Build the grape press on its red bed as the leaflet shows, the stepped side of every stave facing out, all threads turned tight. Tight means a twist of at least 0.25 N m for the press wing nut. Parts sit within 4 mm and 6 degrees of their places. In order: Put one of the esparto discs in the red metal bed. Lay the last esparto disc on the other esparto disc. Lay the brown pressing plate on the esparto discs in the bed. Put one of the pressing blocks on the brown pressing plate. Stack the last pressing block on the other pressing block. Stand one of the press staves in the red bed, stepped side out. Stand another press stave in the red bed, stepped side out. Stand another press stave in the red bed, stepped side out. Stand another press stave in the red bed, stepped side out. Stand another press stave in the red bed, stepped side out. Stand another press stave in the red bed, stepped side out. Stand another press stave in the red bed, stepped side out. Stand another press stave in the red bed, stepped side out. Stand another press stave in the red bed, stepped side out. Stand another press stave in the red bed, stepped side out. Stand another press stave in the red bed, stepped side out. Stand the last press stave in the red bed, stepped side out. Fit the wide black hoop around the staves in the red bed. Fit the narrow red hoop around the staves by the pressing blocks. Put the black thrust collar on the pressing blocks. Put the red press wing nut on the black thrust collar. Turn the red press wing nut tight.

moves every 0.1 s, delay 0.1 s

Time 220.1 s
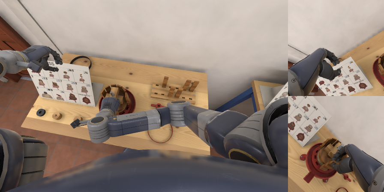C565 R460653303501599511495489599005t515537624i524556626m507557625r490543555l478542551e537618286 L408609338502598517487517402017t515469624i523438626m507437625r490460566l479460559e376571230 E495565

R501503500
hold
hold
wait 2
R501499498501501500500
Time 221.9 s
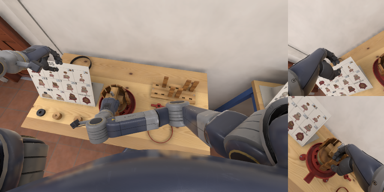C565 R460653303503599512496488599017t515531624i524563626m507563625r490541562l478540556e536618286 L408609338502598517487517402017t515469624i523438626m507437625r490460566l479460559e376571230 E495565

R505470496
R518468504500501500500r500500502l500500502e506497509
R532472513499502500500t500499500i500501500r500500502e521501507
R542477519499503500500e530505502
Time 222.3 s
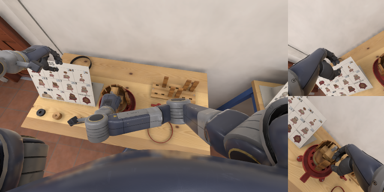C565 R465642304502599512497488599017t515531624i524563625m507563625r490541564l478540558e536617288 L408609338502598517487517402017t515469624i523438626m507437625r490460566l479460559e376571231 E495565

R545481521499503500500m500501500l501500501e534506498
R545482521499502500500e534506496
R545482522499502500500l501499501e532505494
R545483522499503500500e531504492
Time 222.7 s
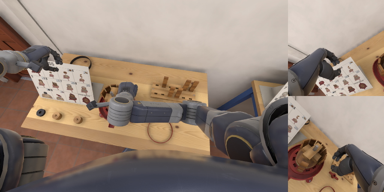C565 R484633313502600510501490600019t515530624i524564626m507564625r490541566l479540559e551620287 L408609338502598517487517402017t515469624i523438626m507437625r490460566l479460559e375571230 E495565

R545485522499503500500t500499500i500501500e529503490
R546490522499503500500e529503485
R547494522498503500500
R548498523499503500500
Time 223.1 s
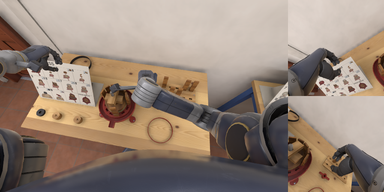C565 R504628323502600507505492600020t515529624i524565626m507564625r490541566l479539560e565622281 L408608338502598517487517402017t515469624i523438626m507437625r490460566l479460559e376571230 E495565

R548503523499502500500m499501500e523504471
R547508522499503500500e520504470
R546513522499503500500m500501500e515503469
R545517522499503500500e511503470
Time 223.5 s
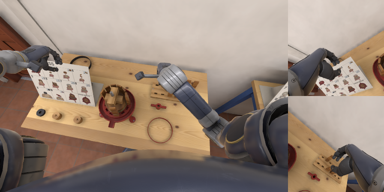C565 R524630333501600505509495599021t515529624i524565626m506565625r490541566l479539560e574624269 L408609338502598517487517402017t515469624i523438626m507437625r490460566l479460559e375571230 E495565

R544520521499503500500t500499500e508502473
R543524520499503500500e508500478
R541527519e509499482
R540528519500502501500
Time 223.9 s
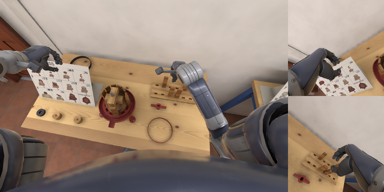C565 R543640342501600503513497599022t515528624i524565626m507565625r490541566l479539560e578624257 L408609338502598517487517402017t515469624i523438626m507437625r490460566l479460559e375571230 E495565

R540529519499503501500
R539530518
R539530518500502500500
R539529518500503500500e514493504
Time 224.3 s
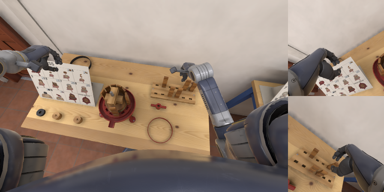C565 R560653351501600501515499599022t515528624i524565626m507565625r490541566l479539560e582623253 L408608338502598517487517402017t515469624i523438626m507437625r490460566l479460559e375571230 E495565

R537529518499503501500
R529528514
R519524509500501500500
R510514503
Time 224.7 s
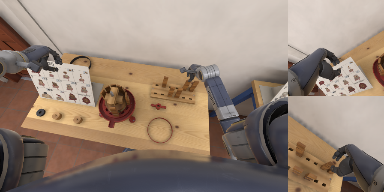C565 R574666358500600500518501598022t515528624i524565626m507565625r490541566l479539560e587620255 L408608338502598517487517402017t515469624i523438626m507437625r490460566l479460559e375571230 E495565

hold
hold
R499499499
hold
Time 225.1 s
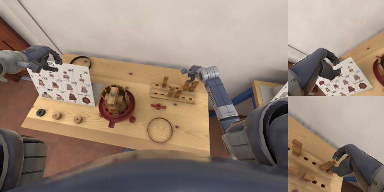C565 R576668358500600500519500598022t515528624i524565626m507565625r490541566l479539560e587620255 L408609338502598517487517402017t515469624i523438626m507437625r490460566l479460559e375571230 E495565

hold
hold
R500507499
R500514499t500503500i500498500m500497500
R500516499t500505499i499497499m500498499
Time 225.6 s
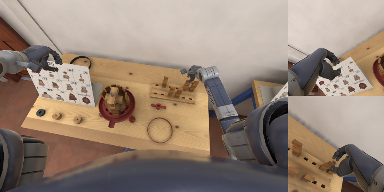C565 R576670358500600500519500598022t515528624i524565626m507565625r490541566l479539560e587621255 L408609338502598517487517402017t515469624i523438626m507437625r490460566l479460559e375571230 E495565

R500515499t500503500i500498500m500498500
R499509499t500505499i499497499m500498499
Rt500499500i500500501m500499500
hold
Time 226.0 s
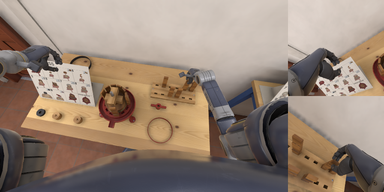C565 R575676358500600500519500598015t515533624i524562625m507562625r490541566l479539560e585622255 L408609338502598517487517402017t515469624i523438626m507437625r490460566l479460559e375571230 E495565

R501499499t500501501i500497500m500497501
Ri500494500m500496501
Rt500504500i500494499m500495500
Rt500505500i500494500m500494500
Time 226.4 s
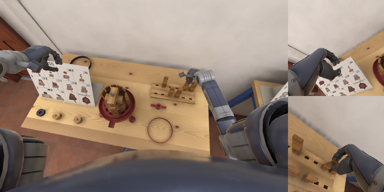C565 R575676358500600500519500598010t515534625i524558626m507559626r490541566l479539560e585622255 L408609338502598517487517402017t515469624i523438626m507437625r490460566l479460559e375571230 E495565

Rt500501500m500494500
Rt500504499i499498499m500498499
Rt501513496i499496498m499496497r500500498l500500498
Rt502521492i498493496m499494495r500500497
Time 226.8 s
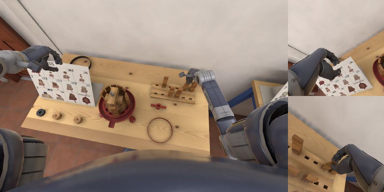C565 R576676358500600500519500598007t515534625i523555626m507556626r490541566l479539559e585622255 L408609338502598517487517402017t515469624i523438626m507437625r490460566l479460559e375571230 E495565

Rt502521492i498491496m499492495l501500497
Ri498489496m499490495r500500497
Rr500500497l501501497
Rr500500497
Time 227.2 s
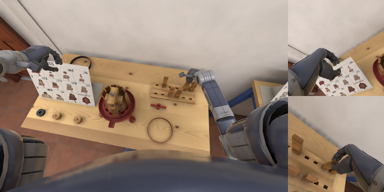C565 R575676358500600500519500598005t515536624i524556625m506556625r490541562l479539556e585622255 L408609338502598517487517402017t515469624i523438626m507437625r490460566l479460559e375571230 E495565

Rm500490496r500500497l500500498
R501497499r500500497l500500498
R501485499
R501471499e510495503
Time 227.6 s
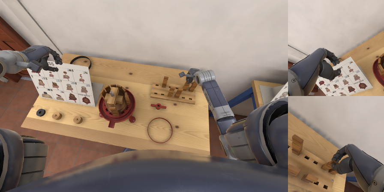C565 R576675358500600500519500598005t515536624i524555626m506556625r491540558l479540553e585622255 L408609338502598517487517402017t515469624i523438626m507437625r490460566l479460559e375571230 E495565

R500460499r499501498l500501499e513493505
R500454499e514491508
R500450499e516489511
R498448498500499500500r500502499l500501499e517488514
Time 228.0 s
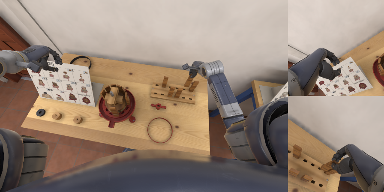C565 R576657359500600500519500598005t515536624i524555626m507556626r490541557l479541552e590619257 L408609338502598517487517402017t515469624i523438626m507437625r490460566l479460559e375571230 E495565

R488450492500497500500e514489512
R477456486500495500500e509492510
R467468480500493500500e502498505
R459479475500491501500e497503502
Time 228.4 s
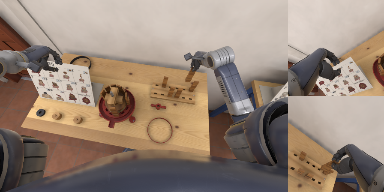C565 R568636355500600501514499599005t515536624i524555626m507556626r490543556l478542551e595615261 L408609338502598517487517402017t515469624i523438626m507437625r490460566l479460559e375571230 E495565

R455488473501490501500e493505499
R454492472501489500500e491506499
R454494472501489500500e490506502
R453495473500490501500e489506505
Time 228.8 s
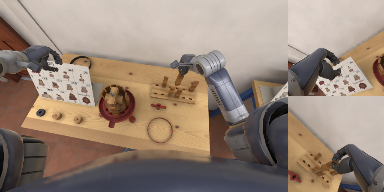C565 R548631343500600502498498600005t515536624i524555626m507556626r490543556l478542551e593617261 L408608338502598517487517402017t515469624i523438626m507437625r490460566l479460559e375571230 E495565

R453494473500490501500e489505509
R454494472501489500500e489504511
R454494472501489500500e487504514
R454494472500490501500e484504518
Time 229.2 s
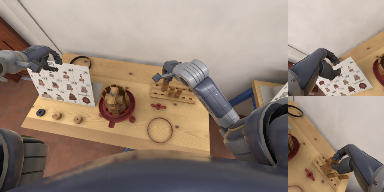C565 R527628332499600504482496598005t515536624i524555626m507556626r490543556l478542551e588619264 L408609338502598517487517402017t515469624i523438626m507437625r490460566l479460559e375571230 E495565

R454494472500490501500
R454494473501490500500
R454494473501489500500
R455494472501489501500
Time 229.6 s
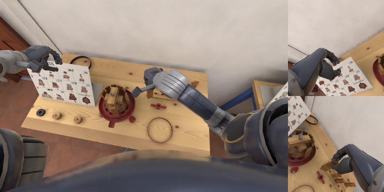C565 R506626320498600505467495594005t515536624i524555626m507556626r490543556l478542551e579621274 L408608338502598517487517402017t515469624i523438626m507437625r490460566l479460559e375571230 E495565

R455494472501490501500e472496528
R454495472501490501500e468493530
R454500472501489501500e467493524
R457508474501490501500e472496514
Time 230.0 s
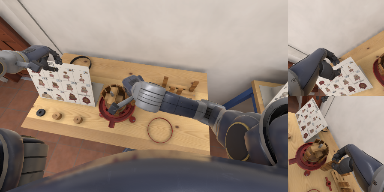C565 R485624309497600506453494588005t515536624i524555626m507556626r490543556l478542551e566619286 L408609338502598517487517402017t515469624i523438626m507437625r490460566l479460559e376571230 E495565

R469525481500493501500e488503497
R481541488500495501500e505509483
R491547496e514510478
R496545503e514507481
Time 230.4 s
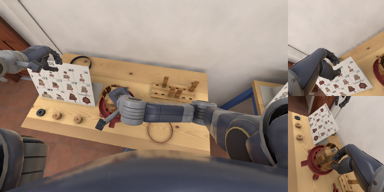C565 R473637302497600506444493583005t515536624i524555626m507556626r490543556l478542551e560620286 L408609338502598517487517402017t515469624i523438626m507437625r490460566l479460559e376571230 E495565

R494535510
R492523514
R494511509
hold
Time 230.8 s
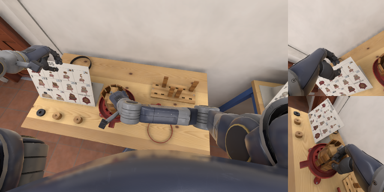C565 R469651307496600506444493583005t515536624i524555626m507556626r490543556l478542551e563622282 L408609338502598517487517402017t515469624i523438626m507437625r490460566l479460559e375571230 E495565

hold
hold
R502499499
hold
